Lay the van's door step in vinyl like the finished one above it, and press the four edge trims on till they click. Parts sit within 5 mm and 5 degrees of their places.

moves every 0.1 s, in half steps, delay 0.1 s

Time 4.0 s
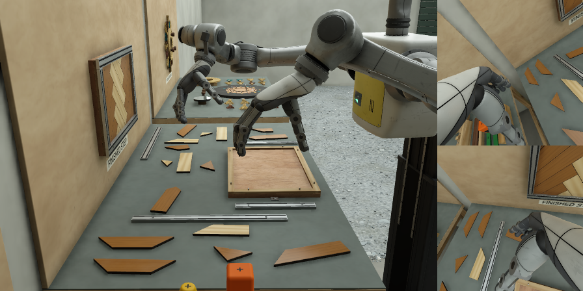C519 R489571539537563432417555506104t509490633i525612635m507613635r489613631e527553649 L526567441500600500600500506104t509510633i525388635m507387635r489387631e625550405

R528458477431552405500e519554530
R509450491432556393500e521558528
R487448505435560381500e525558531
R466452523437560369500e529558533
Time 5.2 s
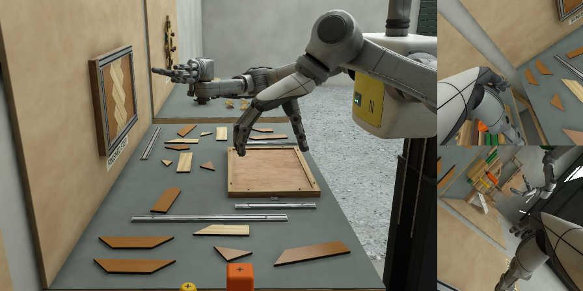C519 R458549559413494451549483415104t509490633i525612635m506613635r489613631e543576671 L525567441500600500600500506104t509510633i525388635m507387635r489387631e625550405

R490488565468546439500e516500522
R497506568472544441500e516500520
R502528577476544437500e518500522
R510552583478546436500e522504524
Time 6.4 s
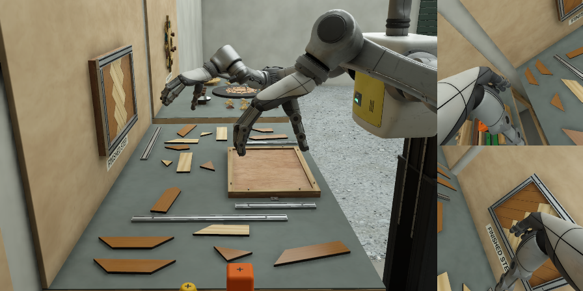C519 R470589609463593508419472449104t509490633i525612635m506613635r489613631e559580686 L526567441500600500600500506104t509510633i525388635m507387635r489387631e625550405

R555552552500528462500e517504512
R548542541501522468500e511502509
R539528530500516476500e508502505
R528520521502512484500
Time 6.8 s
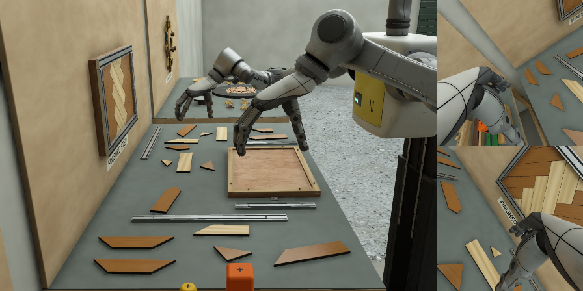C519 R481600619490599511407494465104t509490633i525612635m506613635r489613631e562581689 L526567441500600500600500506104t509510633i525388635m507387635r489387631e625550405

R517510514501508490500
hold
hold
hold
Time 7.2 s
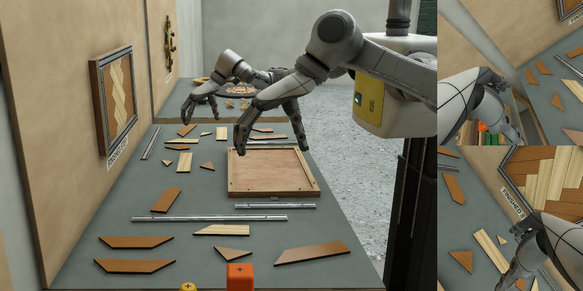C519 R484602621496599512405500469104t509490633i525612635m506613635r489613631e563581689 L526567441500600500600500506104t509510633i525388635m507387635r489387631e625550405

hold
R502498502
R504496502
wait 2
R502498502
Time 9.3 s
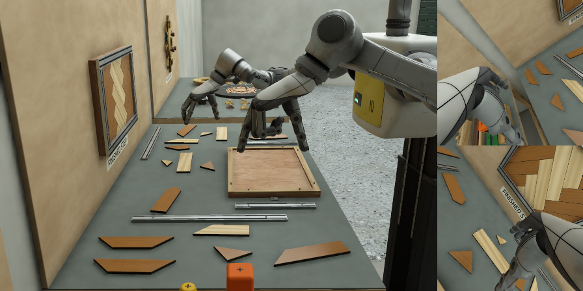C519 R485602622496599512405500469094t509490633i522612635m505588632r488596632e563580690 L526567441500600500600500506073t509510633i517388634m506453580r489457571e625550405

Rm501458454r501447444
Rm502482467r502476450
Rr501495473
Rm500499493r500500492
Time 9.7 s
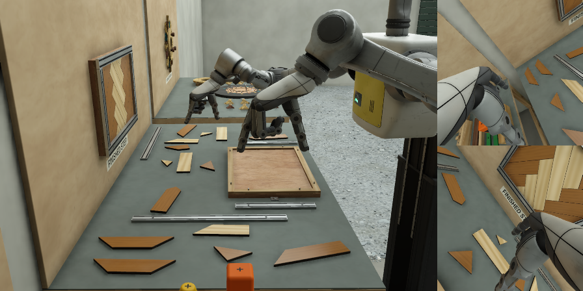C519 R485602622496599512405500469072t509490633i517611635m507547585r489544574e563580690 L526567441500600500600500506073t509510633i517388634m506453580r489457571e625550405

Rm500500495r500500497
hold
R500498502t501505501i500497501
R496500502t501509501i499493501
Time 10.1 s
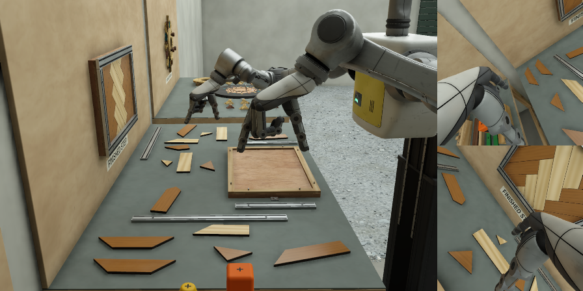C519 R484602622496599512405500469071t509491633i517610635m507547580r489544571e563580690 L526567441500600500600500506073t509510633i517388634m506453580r489457571e625550405

R492500501t502511500i500490500
R486502503t502510500i500490500
R480506502t502509499i500491499
R476514502t502510496i500491496
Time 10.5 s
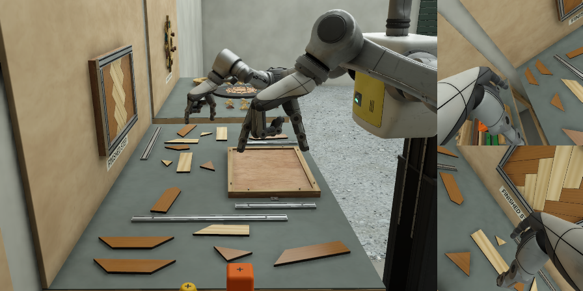C519 R481602622496599512405500469051t511505634i517597636m507547580r489544571e561580688 L526567441500600500600500506073t509510633i517388634m506453580r489457571e625550405

R472520501t503510492i500490492
R470526503t503510490i500490490
R468532503t502510492i500491492
R466540503t501505498i499500500
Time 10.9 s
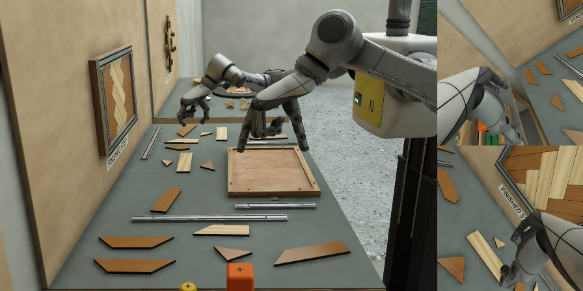C519 R474608622497599512405501469030t514518624i517583625m507547580r489544571e559583685 L525567441500600500600500506073t509510633i517388634m506453580r489457571e625550405

R462546502502498502500t500503501i500497501m500500499r500500499
R460552502t499497501i500498499m500501500r501500500
R456558502500500502500t500499498i500497497
R453560503t500501498i500499498m500500501r500500501
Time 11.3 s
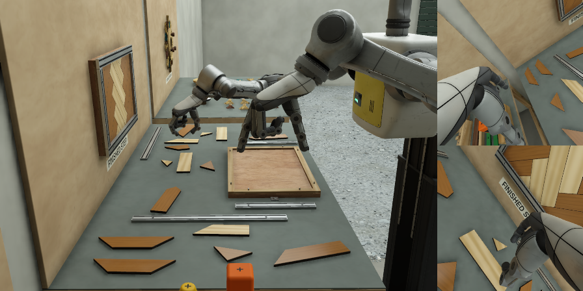C519 R466619622496599513405501468029t514518624i516580624m507547580r490544571e557587680 L526567441500600500600500506073t509510633i517388634m506453580r489457571e625550405

R447554505t501503498i501498499
R441542504t500504500
R445534503t500499500
R458534502t500503500i500495499m500500498r500500498
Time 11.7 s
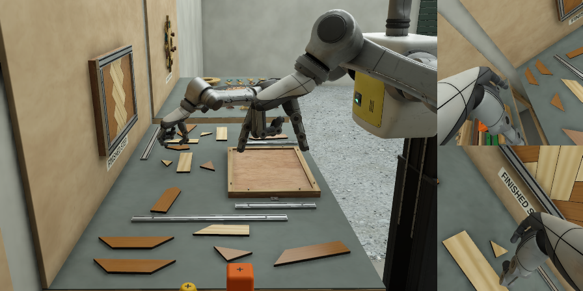C519 R454629622497599512405501468025t515522622i517579623m507547581r489544572e552590673 L525567441500600500600500506073t509510633i517388634m506453580r489457571e625550405

R474534501t500501500i499500500m500500499r500500499
R488534503t500502500i500498500
R500528502i500502501m500500501r500500501
R502522502i500501500
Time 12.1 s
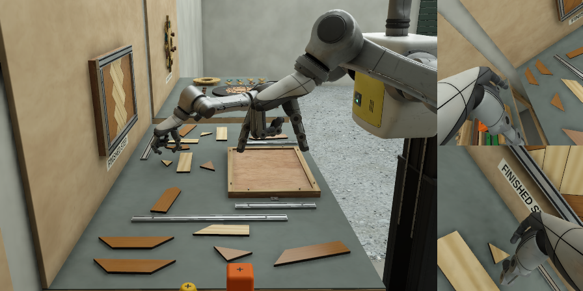C519 R450636622496599512405500468023t515523622i517577623m507547580r489544571e552593670 L526567441500600500600500506073t509510633i517388634m506453580r489457571e625550405

R502512502
hold
hold
hold
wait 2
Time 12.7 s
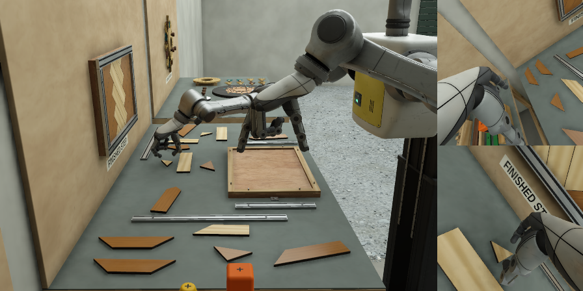C519 R450638622496599512405500468023t515523622i517578623m507547580r489544571e552594669 L526567441500600500600500506073t509510633i517388634m506453580r489457571e625550405

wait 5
R506510497
R509520495
R508530497500502500500
R504530500
R502524502
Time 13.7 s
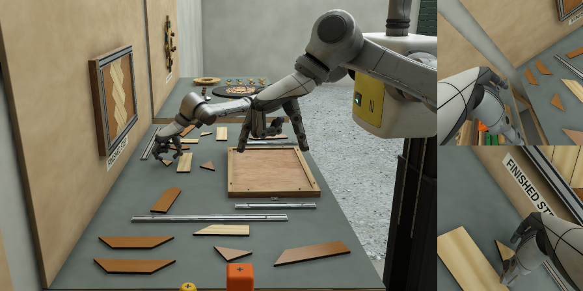C519 R451642621496599513405500469023t515523622i517578623m507547580r489544571e553596668 L526567441500600500600500506073t509510633i517388634m506453580r489457571e625550405

R502514502
hold
hold
hold
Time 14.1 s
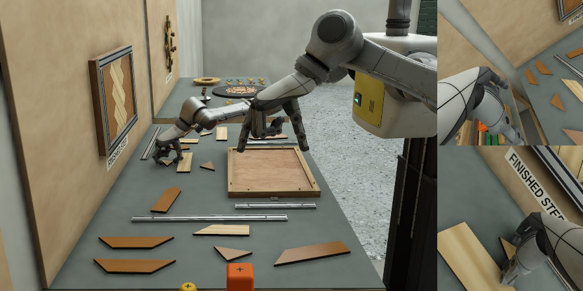C519 R451645621496599513405500469023t515523622i517578623m507547580r489544571e553597668 L526567441500600500600500506073t509510633i517388634m506453580r489457571e625550405

hold
Ri500500501
hold
R502496500
R502492500
R502492502
R502494502
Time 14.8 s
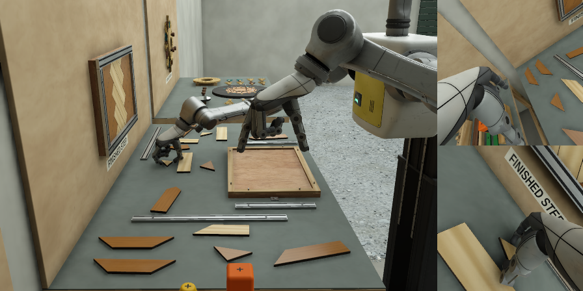C519 R451644621496599513405500469023t515523622i517578624m507547580r489544571e553597668 L525567441500600500600500506073t509510633i517388634m506453580r489457571e625550405

hold
hold
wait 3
Rt500501500i500499500 Lt500497501i499504501
Rt501504500i501495500 Lt501494501i500509502
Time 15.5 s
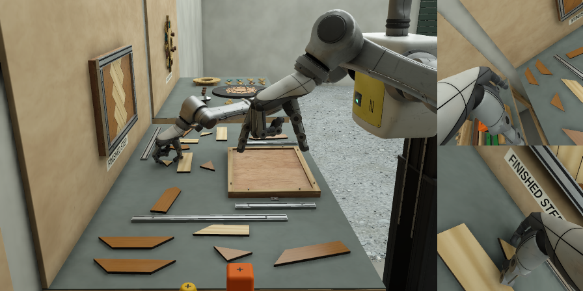C519 R451644621496599513405500469023t515523622i517578624m507547580r489544571e553597668 L526567441500600500600500506073t509510633i516389634m506453580r489457571e625550405

Rt501505500i501494500 Lt502491500i500512501
Rt501505500i501494500 Lt502490500i500512500
Rt501505500i501494500 Lt502490500i500510498
Rt501505500i500494500 Lt502490498i500510495
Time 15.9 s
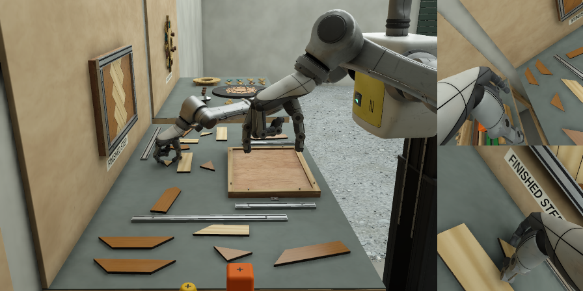C519 R451644621496599513405500469015t516528623i518572624m507547580r489544571e553597668 L526567441500600500600500506053t511498634i516404635m506453580r489457571e625550405

Rt500503499i500497498m500500499 Lt502490494
Rt500506498i500495497m500500497r500500498 Lt502491493i500505495
Rt501509497i502492496m500500496r500500497 Li500504495
Rt500508498i501492497r500500497 Lt501496495i500504495
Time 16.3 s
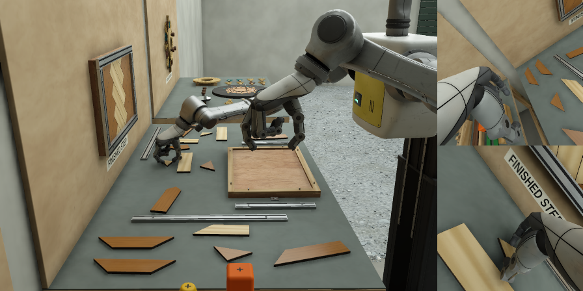C519 R451644621496599513405500469015t516528623i518572624m507547578r489544570e553597668 L526567441500600500600500506036t513486627i517413628m506453580r489457571e625550405

Rt501509498m500500497r500500497 Lt500497500i500503500m500500499
Rt501509498i501491497m500500497r500500497 Lt500501501i500499500m500499500
Rt501509497m500500497r500500497 Lt500499499i500500499m500500501
R502498502t501509497m500500497r500501497 L499498506t500498500i500503498m501500500
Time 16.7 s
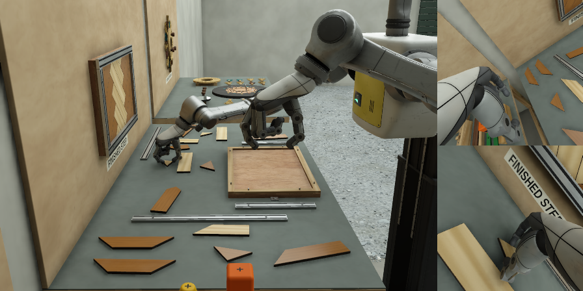C519 R451644621496599513405500469015t516528623i518572624m507547574r489544566e553597668 L526567441500600500600500506035t514485626i517415626m506453580r489457571e625550405

R502494502 L497498514t500501500i500500499m500501500
R502488502t501509498m500500497r500501497 L490500523500502500500t500501499
R502482502 L485502533502502500500t500500498
R502470502t501509498m500500497r500501497 L476506544504504500500m500499500
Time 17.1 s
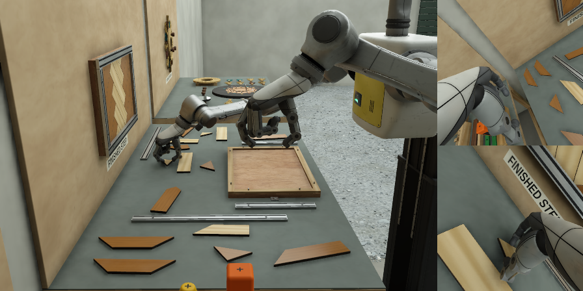C519 R451642621496599513405500469015t516528623i518572624m507547570r489545562e553596668 L523567445501600501600499505033t514484625i517415625m507454580r489457571e622547405

R502460502 L470510555
R510450501t501509498m500501498r500501499 L463520567504504502500
R522444498500504500500t500509498r500501499e498478518 L459530574506506503500
R549450493498510500500t500509498m500501499 L452542582506508501500
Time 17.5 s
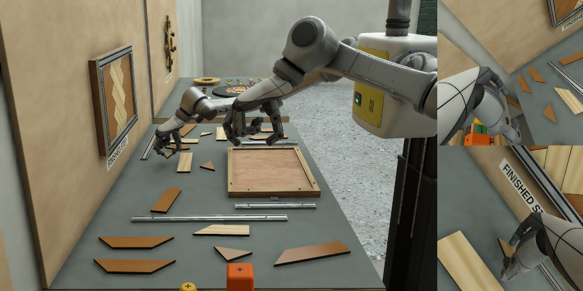C519 R453632621496599513405500470015t516528623i518572624m507548568r489546560e553592671 L515572458500600503600500502033t514483624i517415625m507453580r489457571e610548406

R578466488498516498500t500509497 L449552587506508501500
R602484484498520498500 L449562589506506501500
R614494483498524500500t500509497 L451566590506506503500
R620498482498524500500t500509497 L451570586504506502500
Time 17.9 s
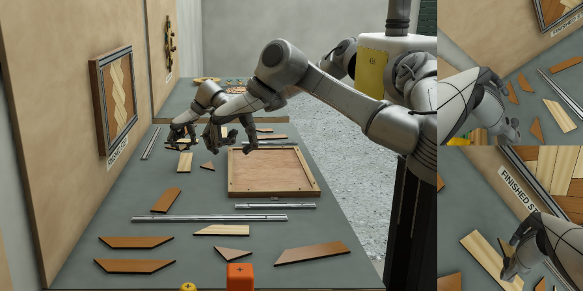C519 R471628618497599512401499483015t516528623i518572624m507548568r489547560e561597677 L503584475501600507600499497033t514483624i517415625m507453580r489457571e591563414

R622500482498524498500t500509498 L452572584504506502500
R622500482500526498500t500509498e540534504 L452576582506506501500
R623502480500526498500t500509498e536534498 L452576580506506501500
R619504480498524498500t500509497 L452578580506506501500
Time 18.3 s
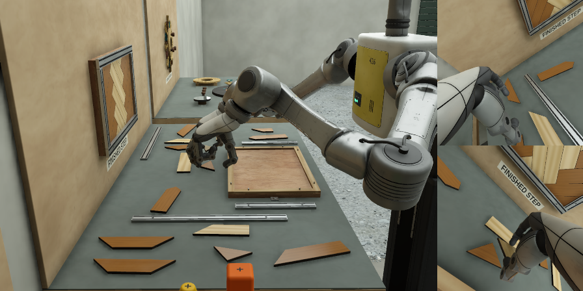C519 R496628615498599511400498501015t516528623i518571624m507548568r489547560e571604679 L493599492502599510600499493033t514483624i517415625m507453580r489457571e577577425

R612510481498522498500t500509497 L452576580506506503500
R594518485500520498500t500509497 L452576580506506503500
R572528487500516496500t500509497 L450574581506506503500
R543532492t500509498 L448572583506506501500
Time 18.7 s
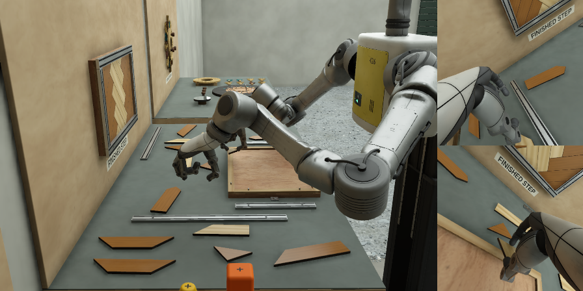C519 R515631612500599510401498515015t516528623i518572624m507548568r489547560e579613677 L482615509502599514599500488033t514483624i517415625m507453580r489457571e567589439

R520532496t500509498 L447568585504504500500
R506522499t500509498 L445556589506504501500
Rt500509497 L443544591506506501500
R502500500t500509497 L443532591506506501500
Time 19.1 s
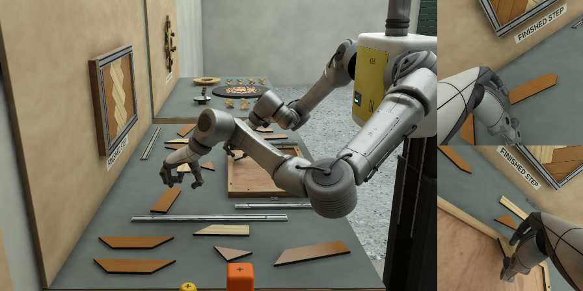C519 R518636612501599510401499516015t516528623i518571624m507548568r489547560e582615676 L470627528504599517599499483033t514483624i517415625m507453580r489457571e557595455

Rt500509497 L445522591506506503500
Rt500509497 L457528570506504503500
Rt500509497 L472540543504502502500
Rt500509498 L488546519
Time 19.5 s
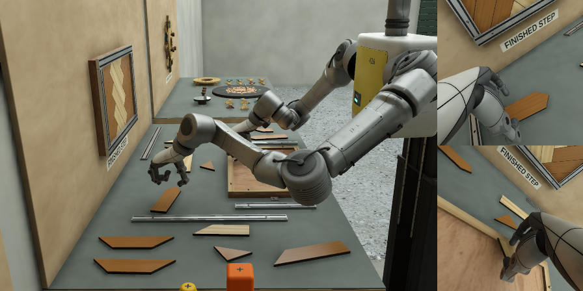C519 R518636612501599510401500516016t516528622i518572624m507548568r489547560e582615676 L460633543505598519598500479033t514483624i517415625m507453580r489457571e550596470

Rt500509498 L498538504502500500500
Rt500509498 L502524496
Rt500509497
Rt500509497
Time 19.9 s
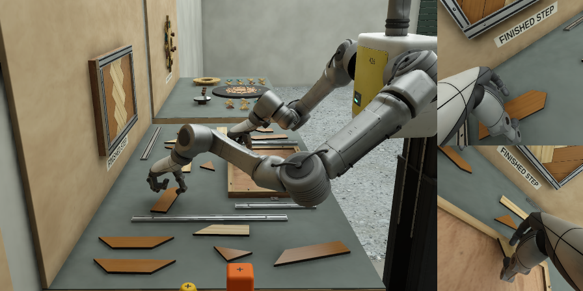C519 R518636612501599510401500516015t516528623i518571624m507548568r489547560e582615676 L460639544505598520598499479033t514483624i517415625m507453580r489457571e551599472

Rt500509497
Rt500509497
Rt500509497
Rt500509498 L502498496
R500498496t500509498 L502496496
Rt500509498
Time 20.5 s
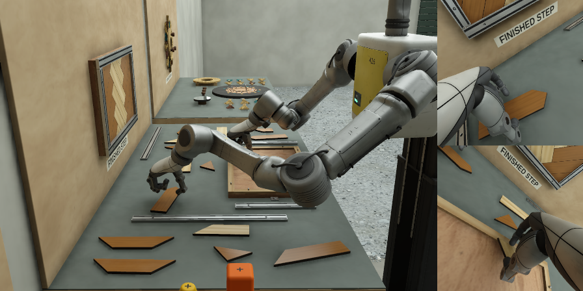C519 R518636612501599510401500516016t516528623i518571624m507548568r489547560e582615676 L460639544505598520598500479033t514483624i517415625m507453580r489457571e551599472

Rt500509497
Rt500509497
Rt500509497
R502500498500502502500t500509497 L502500498
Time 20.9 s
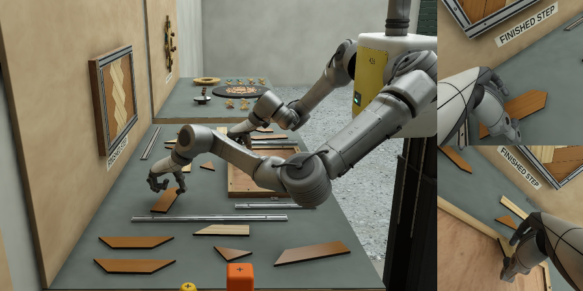C519 R518636611501599510401500516016t516528622i518572624m507548568r489547560e582615676 L460639544505598520598500479033t514483624i517415625m507453580r489457571e551599472

R500504498t500509498 L500506498
R500508496502500502500t500509498e494498499 L498514500502502502500
R500508496502500500500t500509498e494496499 L498522500
R502506498t500509497 L500526498
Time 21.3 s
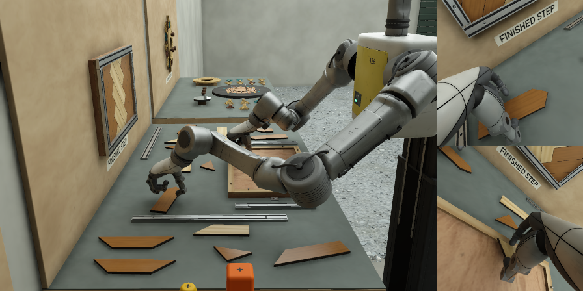C519 R517637611500599511401498517016t516528623i518571624m507548568r489547560e581615676 L459641544504598520598501478033t514483624i517415625m507453580r489457571e552600473

R502504498t500509497 L502520498500500500500
R502504500t500509497 L504512500
R500502500t500509497 L502504498
R498500500t500509498 L502504498
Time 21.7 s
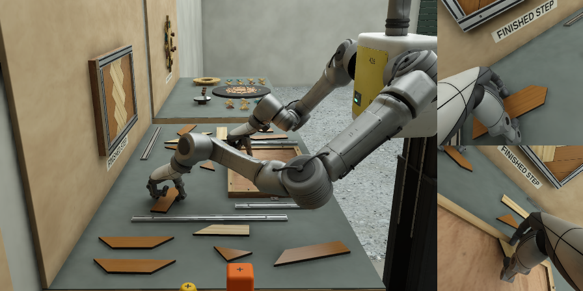C519 R517638611501599511401499517016t516528622i518572624m507548568r489547560e582615676 L459644544504598520598500478033t514483624i517415625m507453580r489457571e552601473

Rt500509498
Rt500509498
Rt500509497
Rt500509497
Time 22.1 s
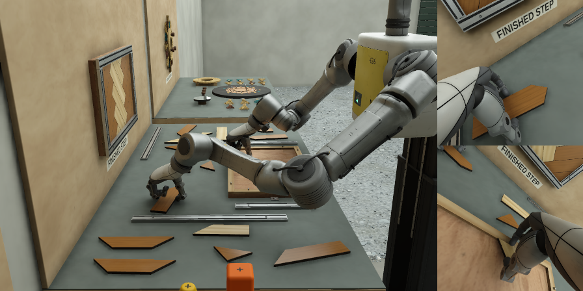C519 R517638611501599511401499517016t516528623i518571624m507548568r489547560e582615676 L459644544504598520598500478033t514483624i517415625m507453580r489457571e552600473

Rt499509497 L502502498i499500500
Rt499509497 L502498498
Rt499509497 L502494498i499501500
Rt499509498
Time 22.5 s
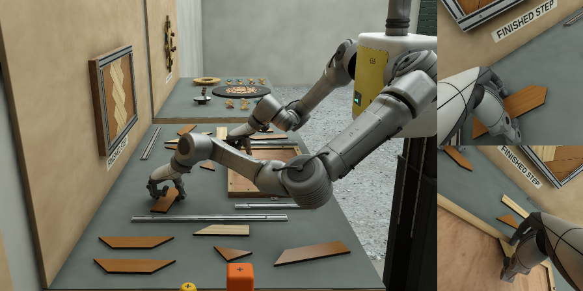C519 R517639611501599511401499517016t516528622i518571624m507548568r489547560e582615676 L459644544504598520598500478033t514483624i516415625m507453580r489457571e552600473

Rt499509498 L502494498
Rt499509498 Li501500500
Rt499509497 Li500499500
Rt499506498i501494498 Lt500498498i500502498
